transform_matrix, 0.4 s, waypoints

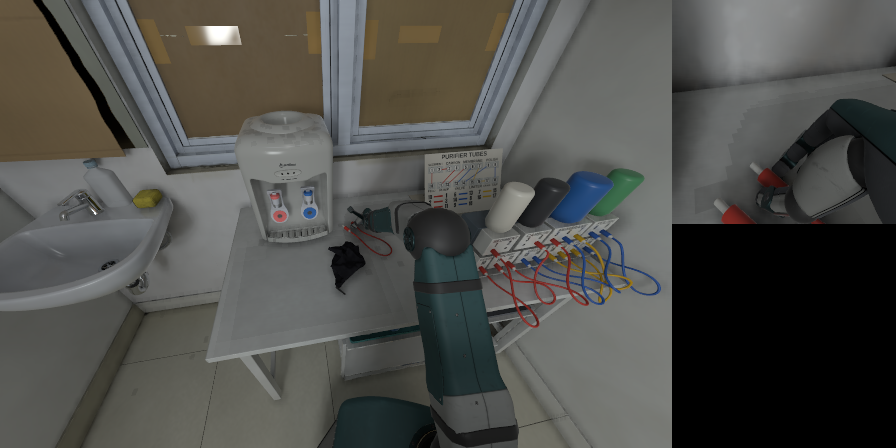R 739 255 764, 21 55 -81, 94 -35 0, 6, tips 16 31 125, 15 60 126, 6 44 74. Base. Camera 21 190 1397, 73 15 -66, 20 -98 0
matrix: 0.278 0.938 0.207 0.739 0.757 -0.346 0.554 0.255 0.591 0.002 -0.807 0.764; gripper: 0.006; thumb: 0.016 0.031 0.125; index: 0.015 0.060 0.126; middle: 0.006 0.044 0.074
base: 0.000 0.000 0.000

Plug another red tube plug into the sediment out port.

matrix: 0.282 0.938 0.201 0.738 0.759 -0.346 0.551 0.255 0.587 -0.003 -0.810 0.760; gripper: 0.000; thumb: 0.019 0.060 0.112; index: 0.021 0.032 0.112; middle: 0.006 0.044 0.071
